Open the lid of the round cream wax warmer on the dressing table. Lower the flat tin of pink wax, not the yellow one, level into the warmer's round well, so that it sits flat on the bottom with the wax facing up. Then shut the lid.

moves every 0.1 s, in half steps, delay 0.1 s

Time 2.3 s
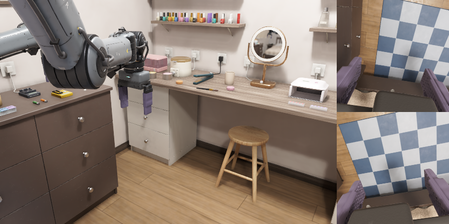C522 R470580462500600500580500440094e456521373 L386572516500600500580500440094e359530431

hold
E509492
E531471
E562441
E595410
E622385
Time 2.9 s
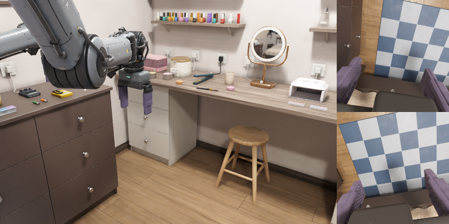C522 R470580462500600500580500440094e456521373 L386572516500600500580500440094e359530431

E639368
E645363
E639369
E620387
E591414
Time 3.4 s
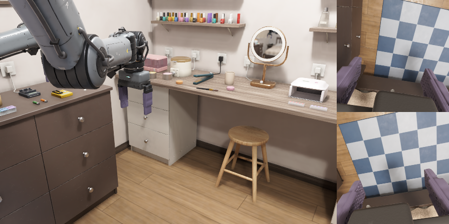C522 R470580462500600500580500440094e456521373 L386572516500600500580500440094e359530431

E556447
hold
hold
hold
hold
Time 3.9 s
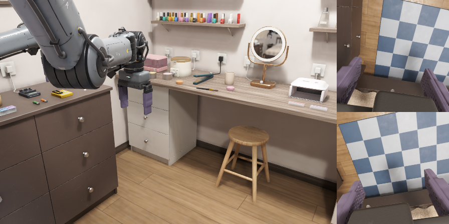C522 R470580462500600500580500440094e456521373 L386572516500600500580500440094e359530431

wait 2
E499501
E497513
E491537
E484569
E477600
E472626
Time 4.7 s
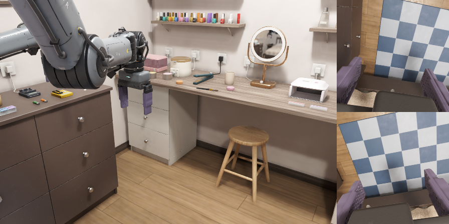C522 R470580462500600500580500440094e456521373 L386572516500600500580500440094e359530431

E468644
E466651
E466648
E469634
E474611
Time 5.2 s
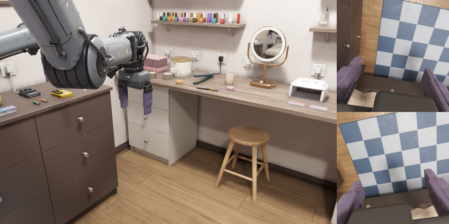C522 R470580462500600500580500440094e456521373 L386572516500600500580500440094e359530431

E482580
E490546
hold
hold
hold
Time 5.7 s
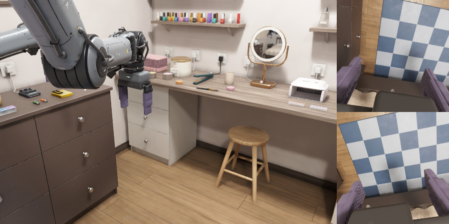C522 R470580462500600500580500440094e456521373 L386572516500600500580500440094e359530431

hold
hold
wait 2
B497504497
B491511493
B485519488
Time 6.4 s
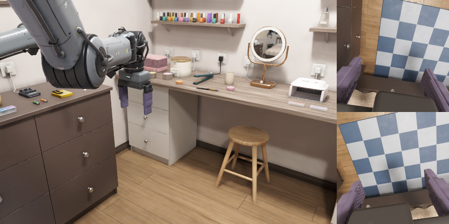C522 R470580462500600500580500440094e455521372 L386572516500600500580500440094e359530431

B480525484
B476531480
B472538476
B468543472
B465547469
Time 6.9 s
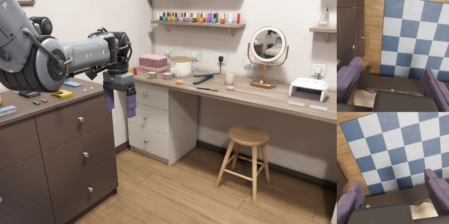C522 R456580456500600500575500434094e438521368 L377572517500600500575500434094e345530433

B462550467
B460553466
B460555465
B460555465
B460554465
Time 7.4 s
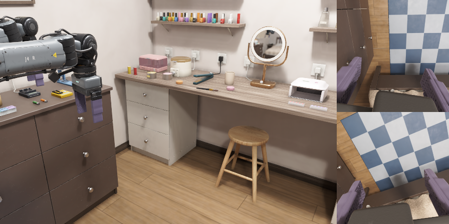C522 R433580448500600500566500425094e404521364 L362572519500600500566500425094e321530439

B460552466
B462550468
B465547470
B469542473
B473537476
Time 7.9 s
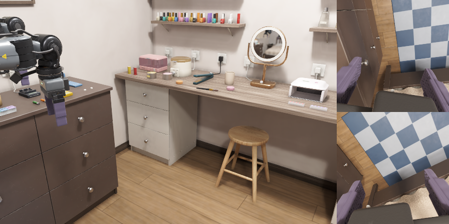C522 R410580443500600500556500417094e370521363 L348572522500600500556500417094e297530449

B477531480
B481524484
B486517488
B491511493
B497505496
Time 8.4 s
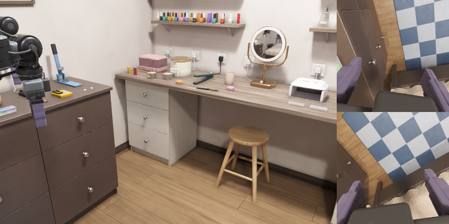C522 R398580442500600500551500414094e351521365 L341572525500600500551500414094e284530456

B500508492
B502519480
B503532465
B504544453
B504552444
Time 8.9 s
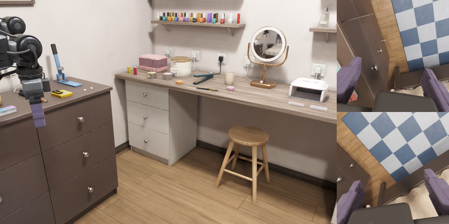C522 R399580442500600500544500410094e346521368 L349572529500600500544500410094e285530463

B505558437
B506561433
B507562433
B506559437
B505553442
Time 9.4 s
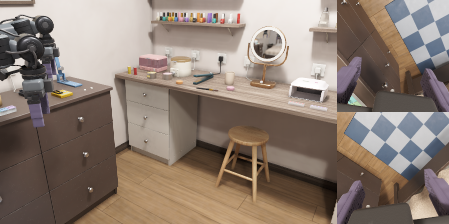C522 R401580443500600500520500402094e332521384 L374572540500600500520500402094e296530490

B504545451
B503535462
B502523475
B501510488
B501502498
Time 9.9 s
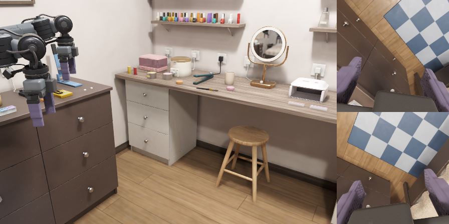C522 R402580444500600500505500400094e325521396 L390572543500600500506500400094e307530508

B503502501
B507507501
B510511500
B513514499
B515517499
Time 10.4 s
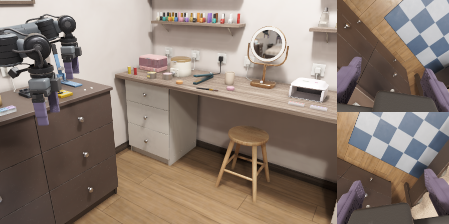C522 R406580447500600500506500400094e327521399 L393572546500600500506500400094e310530511

B518520500
B520523500
B523526499
B526529499
B529531499
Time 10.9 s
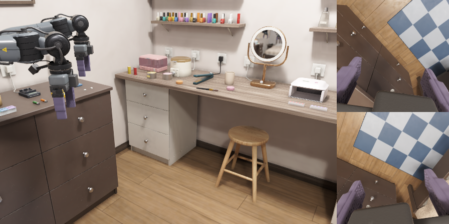C522 R416580459500600500505500400094e337521411 L404572559500600500505500400094e320530523

B531534500
B532536500
B535538499
B537540499
B539543499
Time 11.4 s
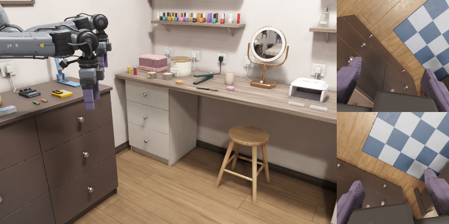C522 R433580480500600500505500400094e353521431 L421572579500600500505500400094e336530543

B540545499
B542547499
B544548499
B545549499
B546551499
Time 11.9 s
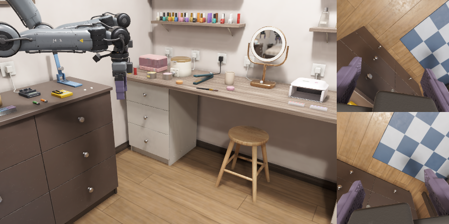C522 R455580506500600500505500400094e374521457 L443572606500600500505500400094e358530569

B547552499
B549553499
B549554499
B549555499
B550555499
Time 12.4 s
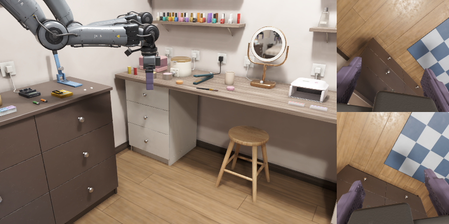C522 R480580536500600500504500400094e399521487 L469572636500600500504500400094e383530599

B550555499
B550555499
B550554499
B549554499
B548554499
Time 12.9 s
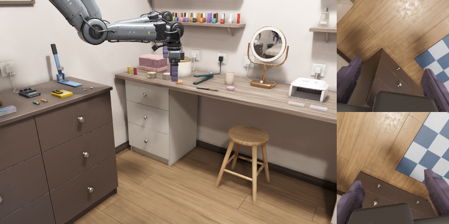C522 R507580567500600500504500400094e426521519 L496572667500600500504500400094e410530631

B548553499
B548552499
B547551499
B545550499
B543548499
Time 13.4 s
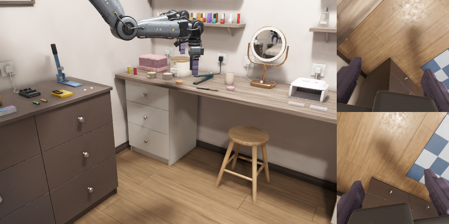C522 R532580597500600500503500400094e451521549 L522572697500600500504500400094e436530661

B542547499
B541545499
B539543500
B537540500
B535538499
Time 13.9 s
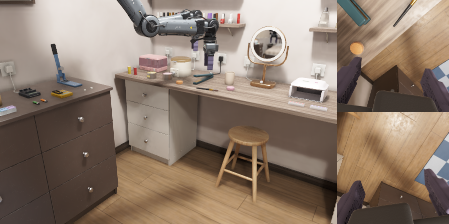C522 R554580622500600500503500400094e473521575 L544572722500600500503500400094e458530687

B533536499
B531534499
B529532499
B526529500
B523525500
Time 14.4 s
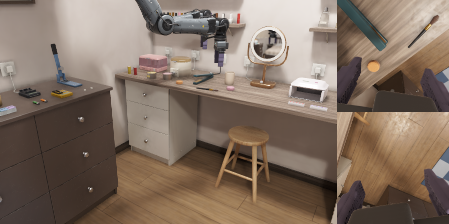C522 R571580641500600500503500400094e490521595 L561572741500600500503500400094e476530707

B520522500
B518520499
B515517499
B512514500
B510510500
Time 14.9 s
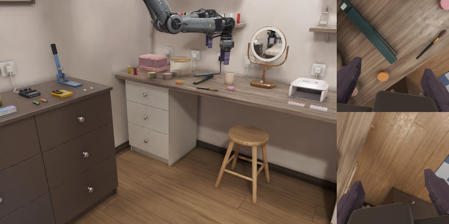C522 R581580653500600500503500400094e501521608 L571572753500600500503500400094e487530719

B507507500
B504504500
hold
hold
hold
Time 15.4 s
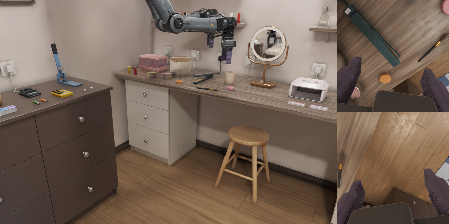C522 R583580655500600500503500400094e504521611 L573572755500600500503500400094e490530723

hold
hold
R500508500e500508500 L500508500e500508500
R500524500e500524500 L500524500e500524500
R500538500e500538500 L500538500e500538500
R500542500e500542500 L500542500e500542500
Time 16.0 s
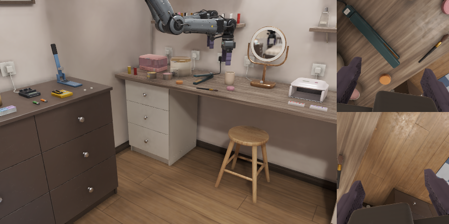C522 R583583655500600500503500400094e504524611 L573575755500600500503500400094e490532723

R500538500e500542500 L500538500e500542500
R500528500e500534500 L500530500e500532500
R500514500
hold
hold
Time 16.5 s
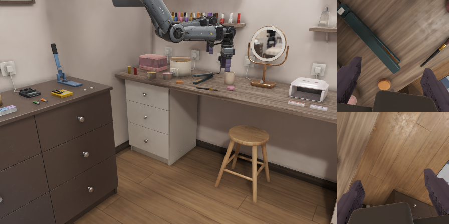C522 R583591655500600500503500400094e504533611 L573583755500600500503500400094e490541723

hold
hold
L491502504504502499500
L479506512508506497494
L459510522514510496500
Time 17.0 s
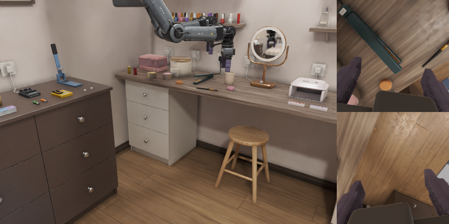C522 R583591655500600500503500400094e504532611 L572583756501600502502502400094e489541723

L443512530520512494488
L430516539526516492500
L423518544529520490494
L421518543531520492500
L419516544531520492493
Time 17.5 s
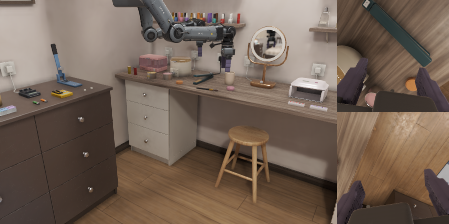C522 R583591655500600500503500400094e504532611 L555587766510597524488525404076e466546728

L420516546531520489500
L421516543529520490494
L421514543531518492500
L421514543531518492494e397412602
L421514543529520490500e420398604
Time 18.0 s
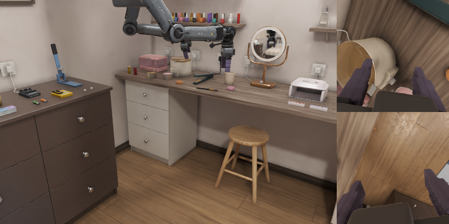C522 R583591655500600500503500400094e504532611 L533591778525584548475553419057e432536745

L421516540529520490488e448398595
L421514540531520489500e469412573
L424512541529520490500
L429512538529518493500
L439510531524514493500
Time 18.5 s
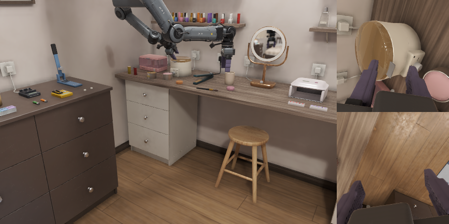C522 R583591655500600500503500400094e504533611 L511595789543566562467575443045e418511767

L457506522517510493500
L474502512512506497500
L490502507
L498502501
L500500500
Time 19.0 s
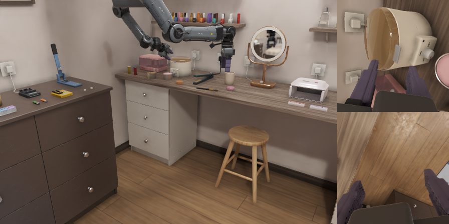C522 R583591655500600500503500400094e504533611 L503596794549556567467583455045e414508767

hold
L501502502
L507510510502500499500
L512520521503500498500
L518530531504500495500
L524536539506500494500
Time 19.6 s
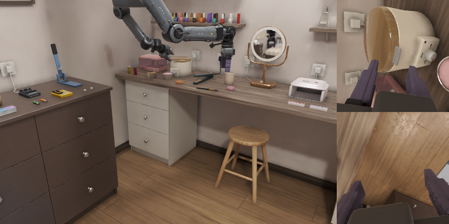C522 R583591655500600500503500400094e504533611 L505599797550554568468584457045e415510766

L525534541505502497500
L522528536503502498500
L519518533
L518510524
L514498517
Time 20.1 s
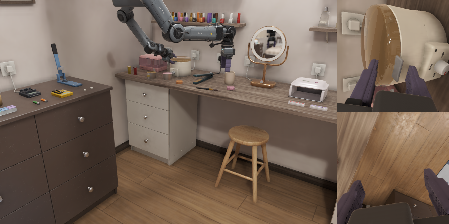C522 R583591655500600500503500400094e504533611 L511607807552550569470586460045e422517764

L506488508
L502474503
L501462502
L503450505e493464526
L507442510e496458529
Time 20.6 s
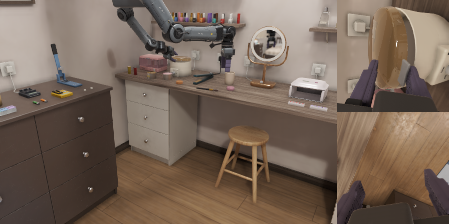C522 R583591655500600500503500400094e504533611 L512601809552551569470586459045e422514767

L511434517502500499500e495452532
L514428522
L521428527
L525430534502500499500
L531432539503500498500
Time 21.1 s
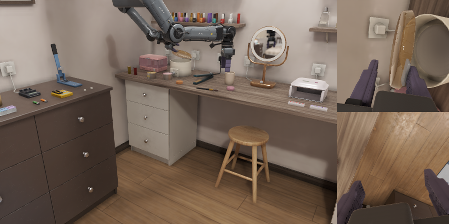C522 R583591655500600500503500400094e504533611 L516582814552550569470587460045e420500776

L535434546505500497500e489492498
L540440553507500496500e479530473
L539450555507500496500e488546467
L543458560506500494500e511534488
L547466563506500494500
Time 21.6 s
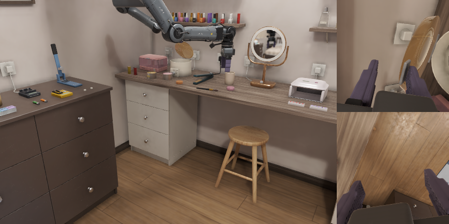C522 R583591655500600500503500400094e504532611 L526566828554545572473589464045e418501774

L545476561507500496500
L542482556507500496500
L535492549505500497500
L530496542503500498500
L523500531
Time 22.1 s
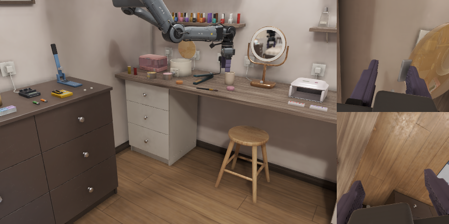C522 R583591655500600500503500400094e504533611 L538561843555539574477592469045e428504778

L516500521502500499500
L507502510
L502500503
hold
hold
L493508490497500502500
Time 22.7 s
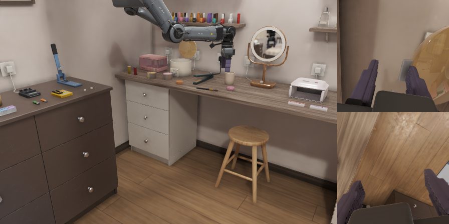C522 R583591655500600500503500400094e504533611 L541561847556538574477593470045e432505779

L484516477493500504506
L471526459487498509500
L461534449480494513511
L456538445476490514500e467502483
L455540446473484511506
